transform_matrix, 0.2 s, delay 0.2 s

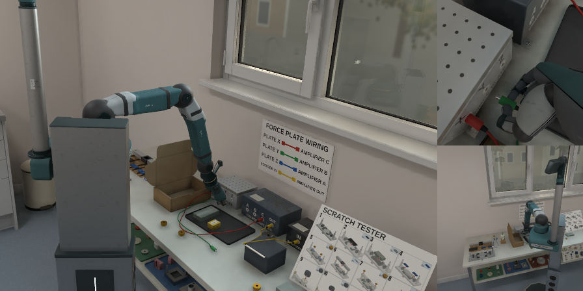R 373 -483 31, 69 0 -72, -61 -53 -58, 3, tips 18 34 107, 19 58 108, 7 45 63. Base. Camera -1466 -275 1012, 93 -10 -36, -9 -99 6
matrix: 0.384 -0.612 0.691 0.373 -0.847 -0.532 -0.001 -0.483 0.369 -0.585 -0.723 0.031; gripper: 0.003; thumb: 0.018 0.034 0.107; index: 0.019 0.058 0.108; middle: 0.007 0.045 0.063
base: 0.000 0.000 0.000

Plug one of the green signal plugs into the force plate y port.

matrix: 0.384 -0.614 0.690 0.373 -0.847 -0.532 -0.003 -0.483 0.369 -0.583 -0.724 0.031; gripper: 0.000; thumb: 0.019 0.038 0.105; index: 0.019 0.054 0.105; middle: 0.007 0.045 0.064
